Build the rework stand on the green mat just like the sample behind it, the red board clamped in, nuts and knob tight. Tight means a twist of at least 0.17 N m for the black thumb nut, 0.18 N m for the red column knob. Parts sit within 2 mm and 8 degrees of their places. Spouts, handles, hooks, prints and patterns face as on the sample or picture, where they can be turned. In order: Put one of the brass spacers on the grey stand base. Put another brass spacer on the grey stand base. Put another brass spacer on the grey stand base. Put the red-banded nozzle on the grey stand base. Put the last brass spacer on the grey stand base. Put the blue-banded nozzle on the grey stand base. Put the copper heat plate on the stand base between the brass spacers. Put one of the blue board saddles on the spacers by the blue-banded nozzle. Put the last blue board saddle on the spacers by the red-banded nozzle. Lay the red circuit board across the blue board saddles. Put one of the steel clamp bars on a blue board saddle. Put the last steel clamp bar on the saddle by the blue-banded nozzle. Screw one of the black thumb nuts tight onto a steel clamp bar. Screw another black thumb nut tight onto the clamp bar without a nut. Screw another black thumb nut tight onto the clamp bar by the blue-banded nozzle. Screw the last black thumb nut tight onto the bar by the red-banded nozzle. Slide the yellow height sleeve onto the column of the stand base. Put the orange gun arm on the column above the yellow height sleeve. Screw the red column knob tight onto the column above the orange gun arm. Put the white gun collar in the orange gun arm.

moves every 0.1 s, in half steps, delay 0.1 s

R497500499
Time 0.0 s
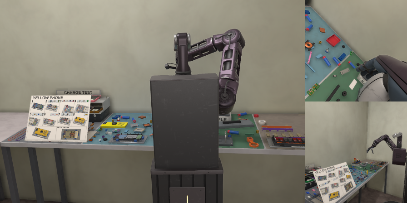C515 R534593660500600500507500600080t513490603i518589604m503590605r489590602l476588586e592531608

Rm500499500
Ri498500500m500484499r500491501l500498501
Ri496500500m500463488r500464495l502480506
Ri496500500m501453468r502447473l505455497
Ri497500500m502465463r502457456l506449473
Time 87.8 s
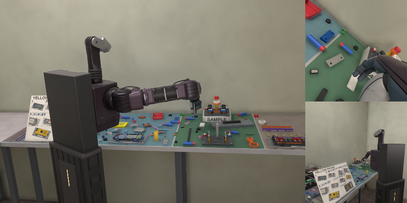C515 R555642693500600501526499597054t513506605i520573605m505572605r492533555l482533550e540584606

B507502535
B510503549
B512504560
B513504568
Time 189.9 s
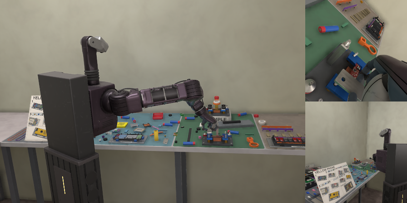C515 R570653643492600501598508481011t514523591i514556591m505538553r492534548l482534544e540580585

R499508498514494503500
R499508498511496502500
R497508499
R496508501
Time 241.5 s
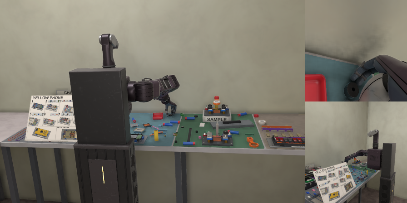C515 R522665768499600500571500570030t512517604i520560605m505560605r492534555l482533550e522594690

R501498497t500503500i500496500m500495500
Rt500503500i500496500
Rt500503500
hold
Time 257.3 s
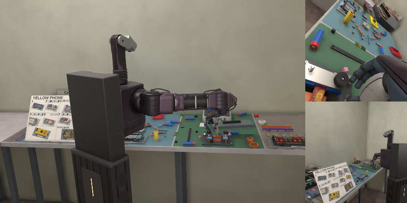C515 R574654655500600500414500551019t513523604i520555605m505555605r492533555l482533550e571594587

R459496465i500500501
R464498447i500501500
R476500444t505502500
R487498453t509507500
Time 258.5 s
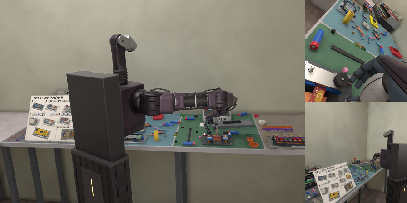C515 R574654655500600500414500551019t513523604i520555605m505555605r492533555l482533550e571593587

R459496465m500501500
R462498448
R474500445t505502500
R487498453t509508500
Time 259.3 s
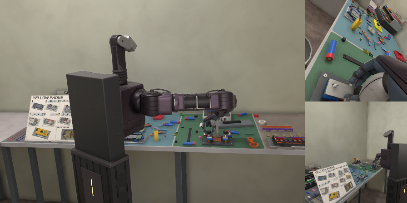C515 R572654647500600500414499550023t514524604i520555605m507563607r492533555l482533550e573592578

R526500555m499491498
R513502547
R501502526i498493499m500498500
Ri499498500m500500501
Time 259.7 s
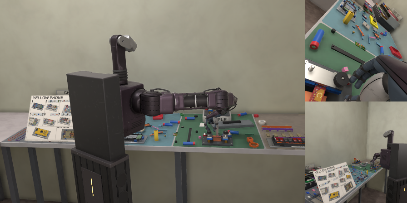C515 R575654656500600500414500551019t513523605i520555605m505555605r492533555l482533550e570594588

R496496501m500501500
Ri501501500m500501500
R496498498
R483500493
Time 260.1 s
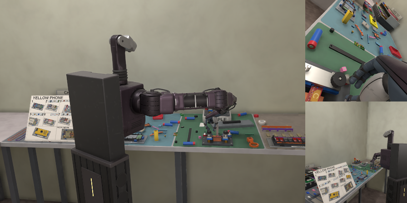C515 R575654656500600500414500551019t513523605i520555605m505556605r492533555l482533550e570593588

R467498484
R459498465
R462498448
R474500445
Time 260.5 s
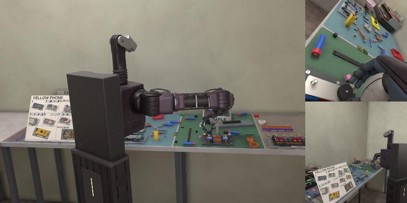C515 R569654650501600501414500551026t503517604i520555605m505556605r492533555l482533550e573592579

R488498450t511507500
R510498479t506506499
R530500508t501501500e499500523
R538500537
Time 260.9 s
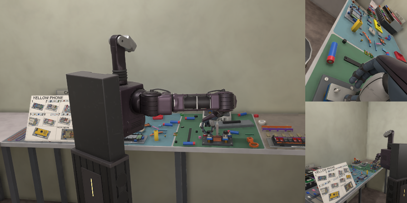C515 R570654644500600500414500551019t514524604i520555605m506557605r492533555l482533550e574592575

R536498553
R526502559m498492498
R512502550m498491498
R486502519i497493499m499498500
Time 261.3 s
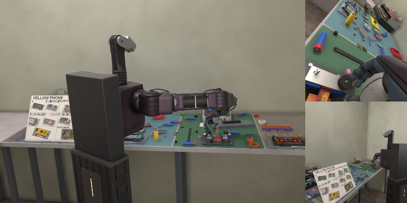C515 R575654655500600500414500550020t513523605i521557606m505555605r492533555l482533550e571594587

R465498492i499498500
R459496465
R462498448i500501500e515486441
R474500445e511484442
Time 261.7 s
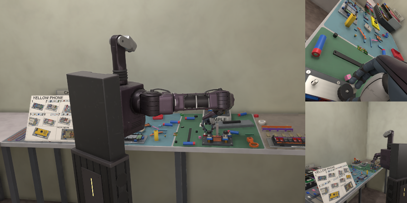C515 R569654650501600501414500551025t505517605i520555605m505555606r492533555l482533550e573592579

R487498453t509507500
R511498480t506508499
R530500508t501502500
R537500535
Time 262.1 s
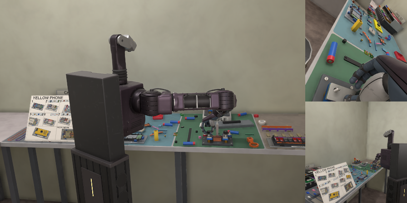C515 R570654644500600500414500550020t514524605i519556605m505557606r492533555l482533550e574591575

R536498553t499499500
R525500558m499491497
R514500551i498494499m500492497
R502500528i499493499m500498499
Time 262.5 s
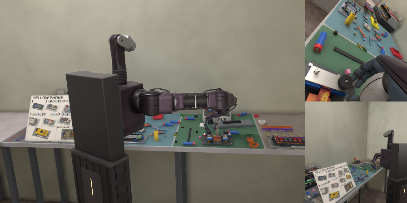C515 R575654655500600500414500551020t513523605i520557606m505555605r492533555l482533550e571594587

Ri500498500m500501501
Rm500501501
Ri500501500
Rt500495500i500505500m500505500
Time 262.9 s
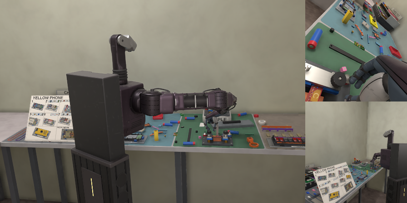C515 R575654656500600500414500551019t513523605i520555605m505555605r492533555l482533550e570594588

R495500496
R492498491
R490498485
R486498480
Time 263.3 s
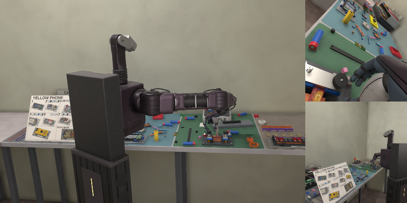C515 R574654654500600500414500551029t513519605i520560605m505560605r492533555l482533550e571594586

R481500476
R481500476e508486473
R487498485e505490482
hold
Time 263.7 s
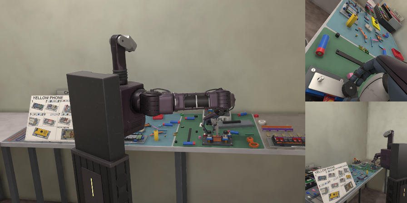C515 R571654650500600501414500551029t513518605i520560605m505560605r492533555l482533550e573592581

hold
hold
R497500499
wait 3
R498500501t500506500i500494500m500494500
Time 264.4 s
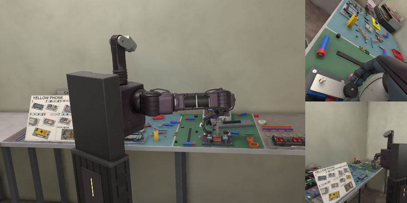C515 R571654650500600500414500551029t513518605i520560605m505560605r492533555l482533550e573592580

hold
Ri500494500m500494500
Rt500501499i500498499m500499499
Rt500508498i499496499m500497499l500500499
Rt501515495i499493497m500495497r500500498l500500498
Rt502518494i499491497m500493497
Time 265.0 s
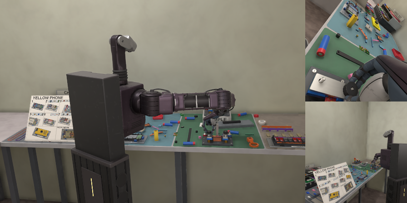C515 R571654650500600500414500551018t512523604i520555605m505553605r492533555l482533549e573592581

Rt502514496i499492498m500495498r500500497l501500498
Rt502511497m500496499l501500498
Rr500500498
R497498499500502500500r500500498l500500498
R497498499500506500500r500500498l500500498
R497498499500510500500
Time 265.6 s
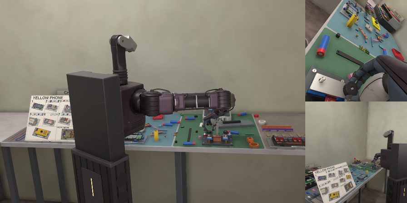C515 R571654650500600500414500552017t513524604i520555605m506553605r492533551l483533546e573592580

R497498499500516500500i499493498r499501498l500501498
R497498499500518500500
R497498499500518500500
R497498499500516500500
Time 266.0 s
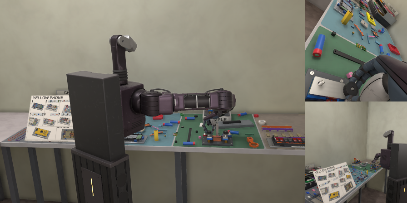C515 R571654650500600500421500561017t511524604i520555605m506553605r492534548l482534544e573592577

Rt505514497i499492498m499495498r500501499l500501499
Rt506515496i499491498m499494498
Rt506517495i498490497m499493497r500501499
Rr500501499
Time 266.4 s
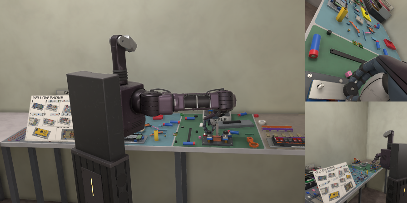C515 R571654650500600500424499565017t511524604i521554606m505552605r492535547l482535543e573592576

R497498499499508498500t507517495
R497498499499524498500m500495498
R497498499502534499500
R499498498502538499500
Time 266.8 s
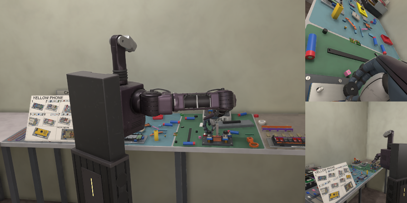C515 R571654650500600500433500575017t511524604i520554605m505553605r492536547l482535543e574590573

R500498500500540500500e503480476
R500498500500540500500
R497498499500538500500t510516495r500501500
R496498498500538500500
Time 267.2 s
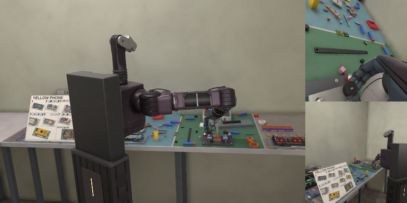C515 R572654650500600500457500590016t509524604i520555605m505551604r492536547l482535543e574586569

R496498498500530500500m500497499
R494498499500516500500t512514496m500498499e499482498
hold
Rt513513496
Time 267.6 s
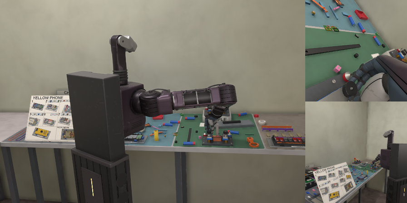C515 R572654650500600501470500595015t507525604i520554605m505551604r492536547l482535543e574583568

hold
R494498499498508501500
R493498497498524501500e500492493
R493498497500536500500
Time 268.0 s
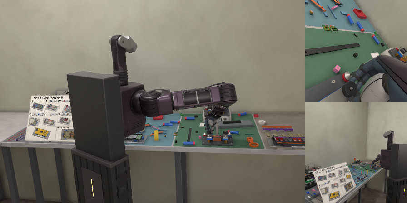C515 R572654650500600500477500597015t507525604i520555605m505551604r492536547l482535543e574582568

R491498497500538500500m500499500e499488496
R488498496498538501500t513513497i498489497m500497500e500496493
R489498498498538501500e501510487
R490496500500532500500
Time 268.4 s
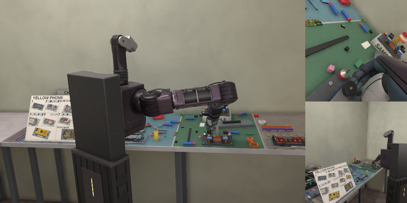C515 R572654650500600500504500600012t506527603i520554606m505550604r492536547l482535543e574581566

Rt513509498i499491497m500497498
Rt512507499i499493498m500498499
Rt511505499i499494498m500499499
Rt510504500r500500501l500500501
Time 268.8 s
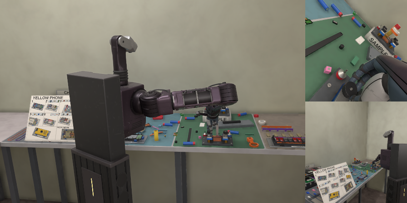C515 R572654650500600501511499599013t506527603i520554606m505550604r492536547l482535543e574582566

R492498498497508499500t510503500i499495499r500499502
R490500500497524499500t510504500l500500502
R490500500500534500500t510505499i499494498
R493500500500538500500
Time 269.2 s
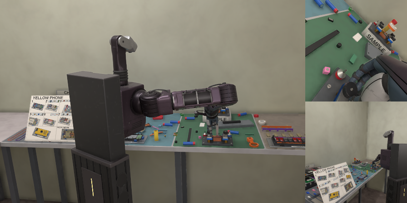C515 R571654650500600500525500597015t506525604i520554606m505551604r492535549l482535544e574583566

R493500500500538500500m500498499
R494500502500540500500t510509498i498493498m500496498
R496498501502532499500t512514497i498492498m500493497r500500499l500500499
Rt513516496i498491498m500492497
